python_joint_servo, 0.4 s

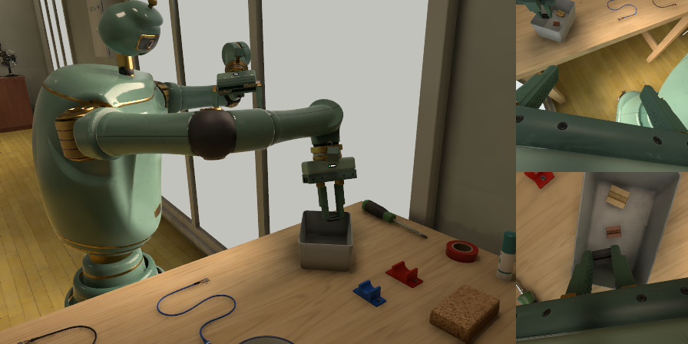R joints 109 28 -99 75 -137 115 83, 633 -230 82, 8 -28 -96, -96 -26 0, 24. L joints 93 47 -48 129 -97 85 -33, 405 60 272, 5 -76 -65, -100 0 -7, 110. Torso joints 206. Camera 515 -1054 468, -5 94 -33, 100 4 -4
right.servo_j([1.906, 0.482, -1.720, 1.309, -2.395, 2.010, 1.456])
right.gripper.move(0.024)
left.servo_j([1.616, 0.825, -0.841, 2.254, -1.685, 1.477, -0.573])
left.gripper.move(0.110)
torso.move(0.206)

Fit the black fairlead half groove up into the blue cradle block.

right.servo_j([1.949, 0.630, -1.753, 1.270, -2.368, 1.912, 1.173])
right.gripper.move(0.019)
